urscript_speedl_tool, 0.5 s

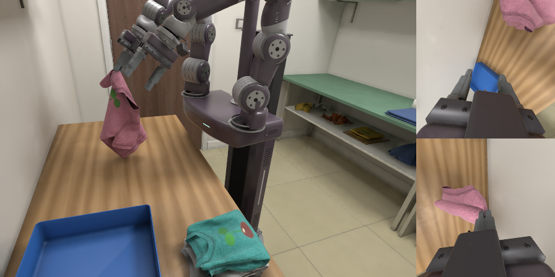R -294 191 862, -51 79 -35, -68 -62 -41, 3. L -186 181 704, -55 78 -29, 67 62 40, 60. Base. Camera 1326, 2 45 89, 100 -5 0

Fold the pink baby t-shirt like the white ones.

speedl(in_tool([0.000, 0.000, 0.000, 0.00, 0.00, 0.00]), a=5) # right
rq_move(247) # right
speedl(in_tool([0.000, 0.000, 0.000, 0.00, 0.00, 0.00]), a=5) # left
rq_move(93) # left
set_base([0.000, 0.000, 0.000])
